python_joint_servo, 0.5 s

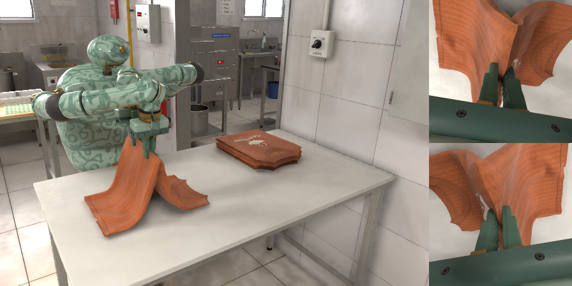R joints 116 10 -86 59 -127 135 7, 585 -68 213, -13 1 -99, -8 -100 1, 7. L joints 126 4 -91 91 138 -107 117, 468 -56 215, 14 -2 -99, 8 100 -1, 8. Torso joints 215. Base. Camera 1527 -550 652, -73 58 -36, 62 79 2
right.servo_j([2.022, 0.177, -1.497, 1.036, -2.209, 2.348, 0.114])
right.gripper.move(0.007)
left.servo_j([2.204, 0.069, -1.595, 1.590, 2.416, -1.871, 2.034])
left.gripper.move(0.008)
torso.move(0.215)
base.move(0.000, 0.000, 0.000)

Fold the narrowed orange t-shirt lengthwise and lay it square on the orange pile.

right.servo_j([2.139, 0.204, -1.556, 0.996, -2.170, 2.437, -0.002])
left.servo_j([2.303, -0.013, -1.570, 1.438, 2.553, -1.945, 2.013])
left.gripper.move(0.007)
